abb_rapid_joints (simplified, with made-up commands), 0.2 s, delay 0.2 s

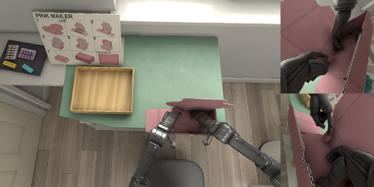R joints 20 28 -55 106 17 -59 26, 434 -37 795, 0 1 -100, 84 55 1, 54, tips 11 5 104, 18 73 105, 4 71 105, -11 74 102, -23 74 92. L joints -5 17 -18 113 25 -55 -14, 440 96 818, 16 -11 -98, -80 57 -20, 0, tips 28 -65 79, 25 -94 101, 5 -34 54, -8 -32 49, -18 -31 46. Torso joints 776. Base. Camera 282 252 1829, 28 1 -96, 2 -100 0
T_ROB_R: MoveAbsJ [19.9,28.2,-54.8,105.7,17.4,-59.1,26.1], v10, fine, tool0;
T_ROB_R: g_MoveTo 54.3;
T_ROB_R: Set_thumb [11.4,4.8,104.4];
T_ROB_R: Set_index [17.5,72.5,105.1];
T_ROB_R: Set_middle [3.8,70.8,104.7];
T_ROB_R: Set_ring [-10.6,73.7,101.9];
T_ROB_R: Set_little [-22.7,74.3,91.9];
T_ROB_L: MoveAbsJ [-4.9,16.8,-18.4,112.8,25.0,-54.8,-14.1], v10, fine, tool0;
T_ROB_L: g_MoveTo 0.0;
T_ROB_L: Set_thumb [27.7,-65.5,79.3];
T_ROB_L: Set_index [24.8,-93.6,101.4];
T_ROB_L: Set_middle [4.6,-33.9,53.8];
T_ROB_L: Set_ring [-8.4,-31.7,49.4];
T_ROB_L: Set_little [-18.5,-31.4,45.8];
Set_torso [775.6];
Set_base [0.0,0.0,0.0];

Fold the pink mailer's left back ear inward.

T_ROB_R: MoveAbsJ [19.0,28.4,-55.0,104.5,16.6,-57.0,26.1], v30, fine, tool0;
T_ROB_R: g_MoveTo 52.9;
T_ROB_R: Set_thumb [13.1,7.4,104.8];
T_ROB_R: Set_index [17.5,72.6,105.1];
T_ROB_R: Set_middle [3.6,73.0,105.5];
T_ROB_R: Set_little [-23.5,74.7,91.2];
T_ROB_L: MoveAbsJ [-13.6,39.4,-13.7,109.9,67.6,-36.3,-42.8], v500, fine, tool0;
T_ROB_L: Set_thumb [28.1,-65.2,79.9];
T_ROB_L: Set_index [24.6,-92.2,102.1];
T_ROB_L: Set_middle [4.7,-33.6,53.7];
T_ROB_L: Set_ring [-8.5,-32.0,49.6];
T_ROB_L: Set_little [-18.2,-31.2,46.1];
Set_torso [774.4];
